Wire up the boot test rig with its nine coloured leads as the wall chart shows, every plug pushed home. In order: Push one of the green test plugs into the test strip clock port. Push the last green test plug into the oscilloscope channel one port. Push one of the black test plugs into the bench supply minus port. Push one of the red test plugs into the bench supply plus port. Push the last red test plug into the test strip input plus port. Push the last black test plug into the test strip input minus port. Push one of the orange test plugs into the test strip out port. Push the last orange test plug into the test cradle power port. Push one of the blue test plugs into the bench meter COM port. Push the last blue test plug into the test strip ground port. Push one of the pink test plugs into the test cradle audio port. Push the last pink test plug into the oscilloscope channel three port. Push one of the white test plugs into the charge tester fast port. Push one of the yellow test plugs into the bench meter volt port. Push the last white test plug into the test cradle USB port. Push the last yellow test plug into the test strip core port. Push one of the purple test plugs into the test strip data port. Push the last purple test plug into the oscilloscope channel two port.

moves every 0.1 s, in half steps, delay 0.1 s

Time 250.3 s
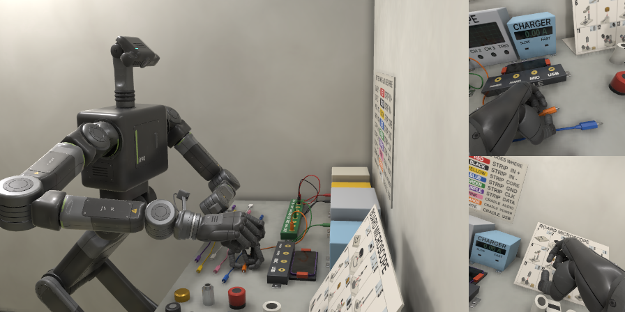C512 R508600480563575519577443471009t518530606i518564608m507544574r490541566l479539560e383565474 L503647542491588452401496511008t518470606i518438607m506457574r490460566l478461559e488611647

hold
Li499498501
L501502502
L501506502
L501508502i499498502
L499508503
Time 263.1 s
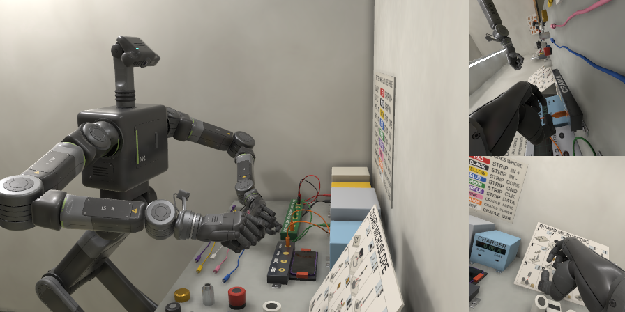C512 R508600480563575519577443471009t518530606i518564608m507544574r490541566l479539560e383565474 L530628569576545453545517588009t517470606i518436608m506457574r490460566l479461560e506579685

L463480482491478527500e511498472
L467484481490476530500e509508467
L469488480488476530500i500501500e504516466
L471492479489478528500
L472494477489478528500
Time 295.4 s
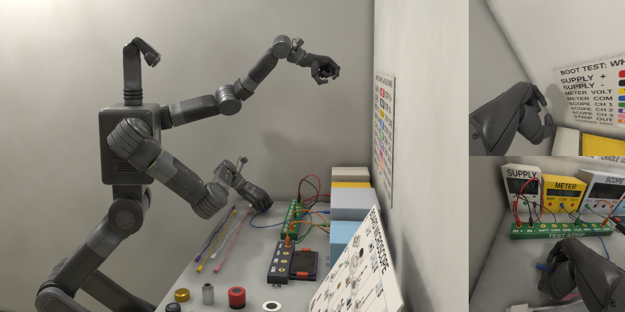C512 R526643666529587539577503437009t518530606i518564608m507544574r490541566l479539560e476606586 L591519647540590482411533468009t517470606i518436608m506456574r490460566l478461559e495533680

R502520500e508492498
hold
R498502498
R498502498
L498498498
hold
R498504498
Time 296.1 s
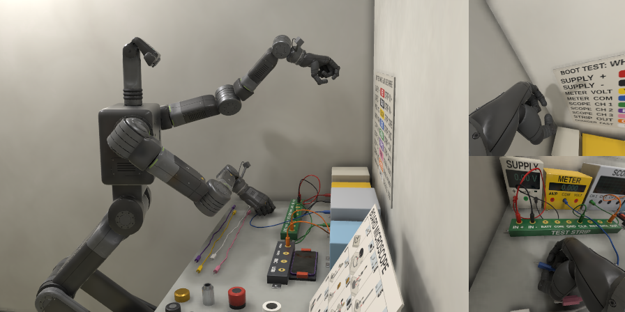C512 R528647667528587540578503437008t518530606i518563607m507544574r490541566l479539560e478604586 L590519647540590482411533468009t517470606i518436608m506456574r490460566l478461559e495533680

R498508498
hold
R496508500t500503500i500499501
Rt500505500i500497501
R496510500
Ri500497501
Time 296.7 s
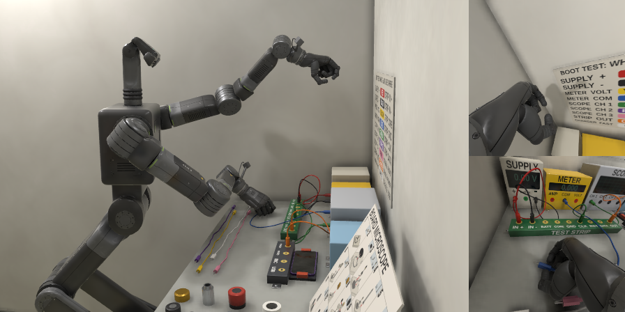C512 R528648666529587540577503437006t518532606i518562607m507544574r490541566l479539560e478604586 L590519647540590482411533468009t517470606i518436608m506456574r490460566l478461559e495533680

Rt499502500i500497501
Rt499502500i500497501
Rt499499500i499499501
Rt500504498i501496499m500500499r500500499l500500499
Rt501511494i502490495m500500497r500500497l500500497
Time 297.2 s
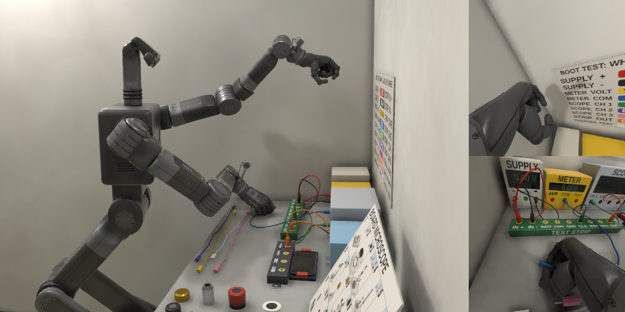C512 R528648667529587540578503437002t518535606i519559606m507544574r490541566l479539560e478604586 L590519647540590482411533468009t517470606i518436608m506456574r490460566l478461559e495533680

Rt502516491i503486493
Rt501515492m500500497r500500497l501500497
Rm500500497r500500497l501501497
Rm500500497
Rm500500497r500500497l500500498
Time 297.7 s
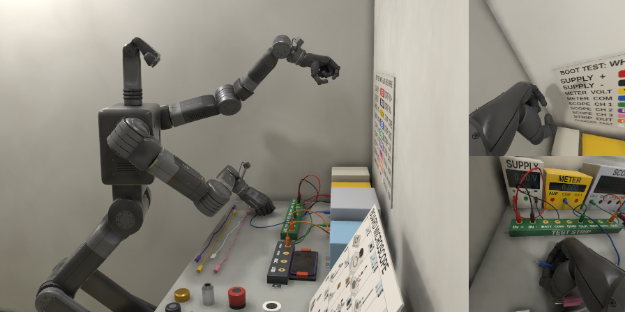C512 R528648667529587540578503437000t518536605i519558606m507544570r490541562l479539556e478604586 L590519647540590482411533468009t517470606i518436608m506456574r490460566l478461559e495533680

Rm500500497r500500497l500500498
R498496500500500500500
R498482498502500502500m500500497r500501497l500501498e512488495
R496466498502498500500e527474489
R496446496500494498500t501510495i502490495m500500497e541458486
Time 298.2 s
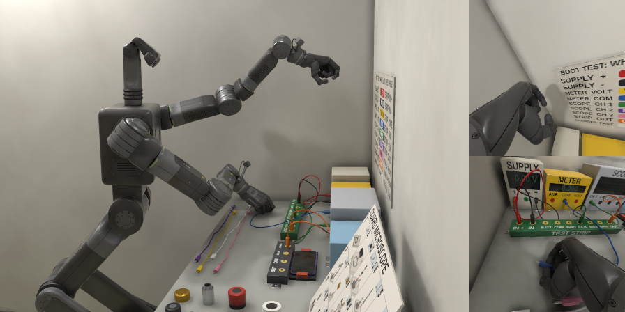C512 R528646667528587540578504437000t518537605i518558607m507544565r490541557l479540552e479603586 L591519647540590482411533468009t517470606i518436608m506456574r490460566l478461559e495533680

R498436494494490498500t500506497i501494497m500501498r499501499l500501499e541452488
R505436490484486497500e534456492
R507448486476482497500t500505497m500501499r499501499l500501499e528462496
R507460484472480496500r500502499
R507468484470478494500
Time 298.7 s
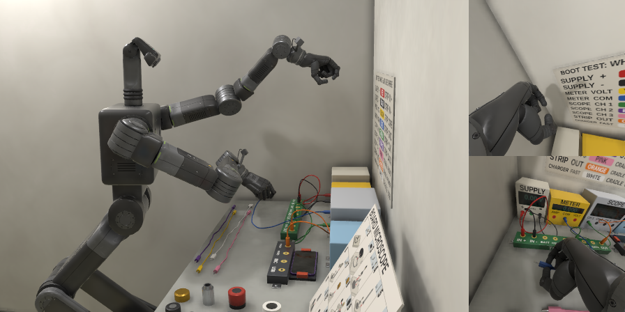C512 R529631664526591532585494447000t518536605i518558607m507545563r490542556l478542551e489592583 L591519647540590482411533468009t517470606i518436608m506456574r490460566l478461559e495533680

R507474484470480494500t501507497i501493497r500501500
R505478484470480494500
R505482484468480494500
R507486484468480494500
R507486484470480494500
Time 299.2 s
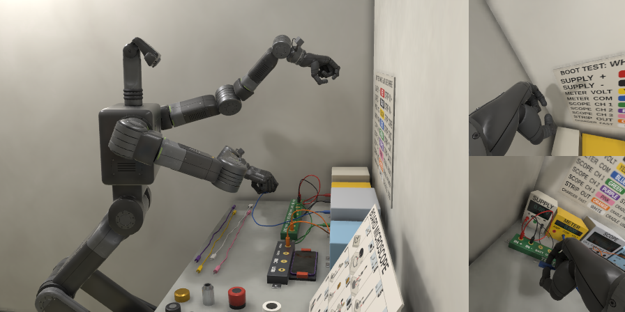C512 R531626659527596510592477469000t518536605i518558607m507545562r490543556l478542550e493584583 L591519647540590482411533468009t517470606i518436608m506456574r490460566l478461559e495533680

R507488484470480494500
R509488484468480494500
R509490484468480494500e504490496
R509490484470480494500e500502492
R509492482470480496500t501508497e499506490
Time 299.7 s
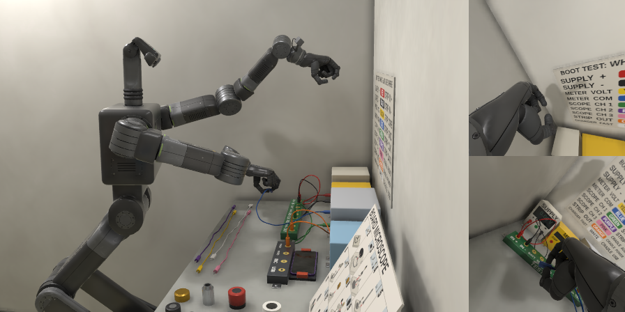C512 R534623654532594488594467495000t518536605i518558607m507545562r490543556l478542550e496578582 L591519647540590482411533468009t517470606i518436608m506456574r490460566l478461559e495533680

R511494483470480494500t501507497e497512490
R513494483470478494500e499510488
R513496483470478494500t501508497i502492496e499510488
R515496483470480494500t501507497i501493496e501506488
R513498483470480494500e499510486
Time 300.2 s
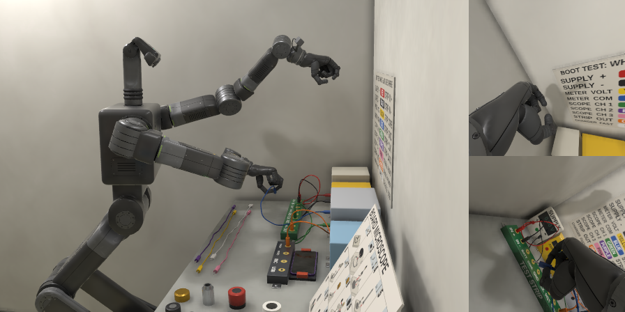C512 R538622649541586469591465523000t518536606i519558607m507545562r490543556l478542550e495581579 L591519647540590482411533468009t517470606i518436608m506456574r490460566l478461559e495533680

R515498481470478494500e501504484
R517498483470478494500
R517498481470478494500
R519500481470480494500
R519502481470480494500
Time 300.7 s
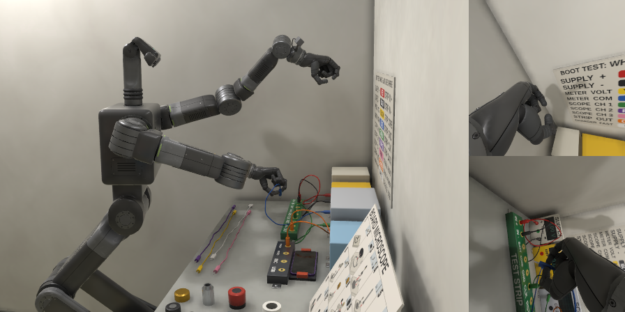C512 R543622644552573456582471550000t518536606i518558607m507545562r490543556l478542550e496580575 L591519647540590482411533468009t517470606i518436608m506456574r490460566l478461559e495533680

R519502481470478494500
R519500481470478494500
R519502479470478494500
R519502479470478496500e511472485
R521504479472480496500
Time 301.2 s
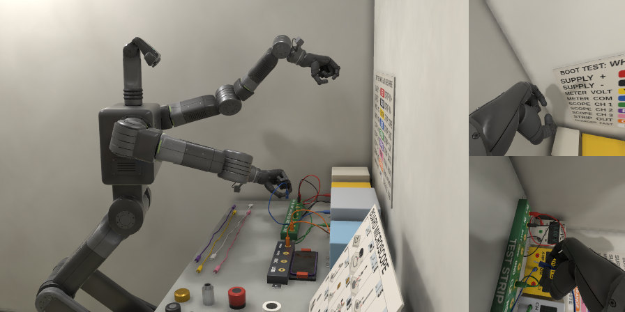C512 R549622639565556449569485571000t518536606i518558607m507545562r490543556l478542550e499575571 L591519647540590482411533468009t517470606i518436608m506456574r490460566l478461559e495533680

R519508481474480497500i502492496
R519520483476482497500i502493496
R519528485480486497500
R515532491i501493496
R508530494496498498500
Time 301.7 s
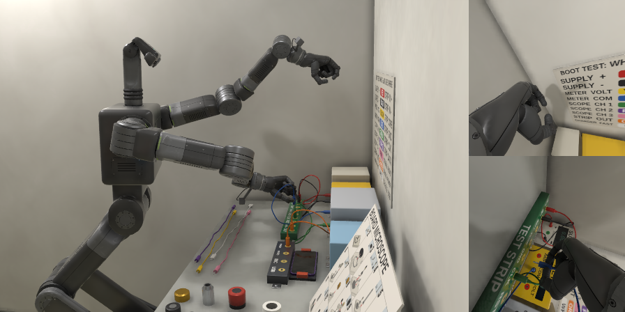C512 R555627635575543449556500583000t518536606i520558607m507545562r490543556l478542550e500571568 L591519647540590482411533468009t517470606i518436608m506456574r490460566l478461559e495533680

R502518498
hold
hold
hold
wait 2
R500500500506500498500
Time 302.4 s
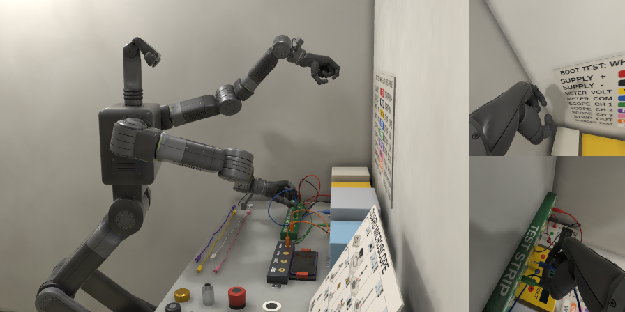C512 R556630634575542449556500583000t518536606i519558607m507545562r490543556l478542550e499574568 L591519647540590482411533468009t517470606i518436608m506456574r490460566l478461559e495533680

R502502502512500497500
R500502500508500496500
hold
R498500500
R498502500
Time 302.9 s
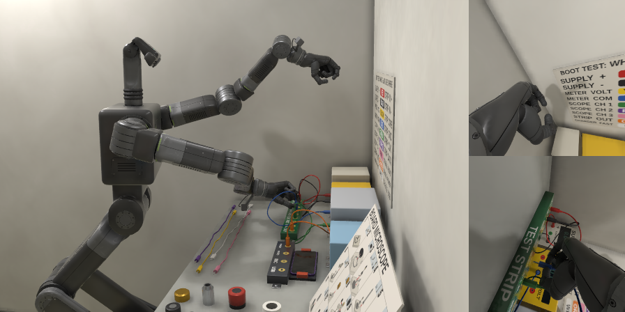C512 R556631635576543451556495583000t518536606i519558607m507545562r490543556l478542550e499575567 L591519647540590482411533468009t517470606i518436608m506456574r490460566l478461559e495533680

R498504500
R498506500
R498506500
R498504498
R498502498
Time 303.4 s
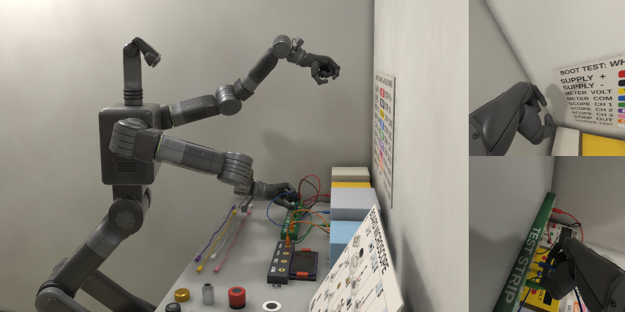C512 R556633635576543451556495583000t518536606i519558607m507545562r490543556l478542550e498576568 L591519647540590482411533468009t517470606i518436608m506456574r490460566l478461559e495533680

hold
hold
R498504498t502509496i501491494
R498508498t502511495i501489493e500500504
R498510498t503512494i502488493
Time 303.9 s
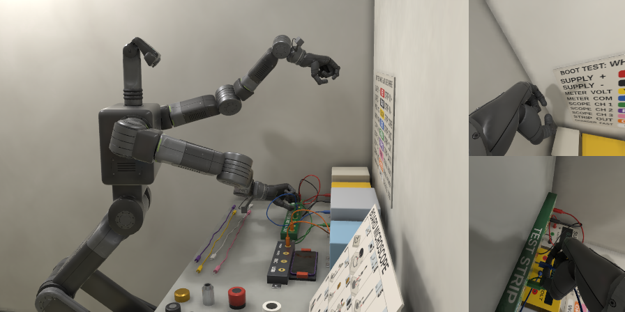C512 R556634635576543451556495583000t517536606i518558607m507545562r490543556l478542550e498577568 L590519647540590482411533468009t517470606i518436608m506456574r490460566l478461559e495533680

R498512498t503514493i503487492
R496512498t503516492i503485491
R496514498
R496516496t504515492
R496518496i503485490
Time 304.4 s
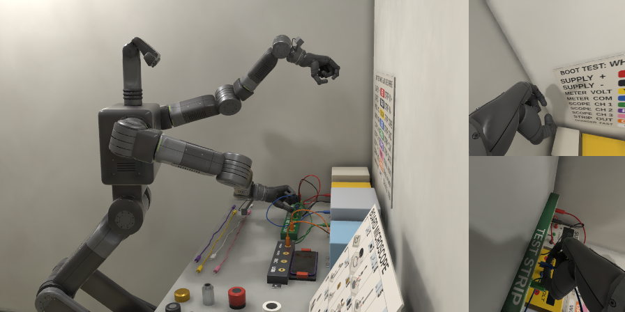C512 R556635635576543451556494583000t516537605i519558607m507545562r490543556l478542550e498577569 L590519647540590482411533468009t517470606i518436608m506456574r490460566l478461559e495533680

R496518496
R496518496
hold
hold
R498504498
R500498500t504511495i503488493
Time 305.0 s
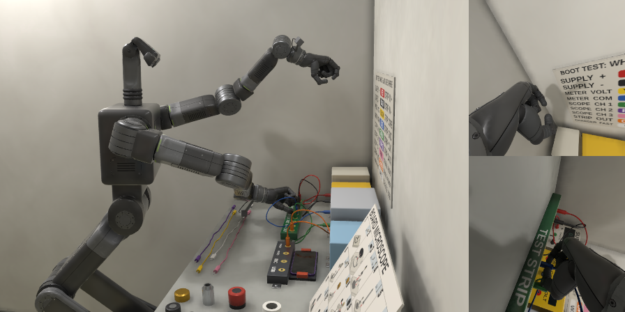C512 R556637634576543451556494582000t516537605i518558607m507545562r490543556l478542550e498578569 L590519647540590482411533468009t517470606i518436608m506456574r490460566l478461559e495533680

R500496500t501504498i501496498
Rt499500500i499500500
R498502500t498499499i495501499
Rt499498500i498502500
Rt500498501i499502500
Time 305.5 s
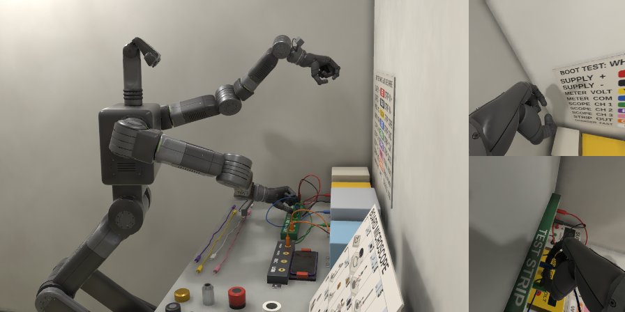C512 R556636635576543451556495583002t516535606i519559607m507545562r490543556l478542550e498578569 L591519647540590482411533468009t517470606i518436608m506456574r490460566l478461559e495533680

Rt500496501i499504500
hold
Rm500499503r500499502l500499501
Rt501499500m500498507r500498505l501498505
Rt501499500i500501500m500499509r500499504l500499504
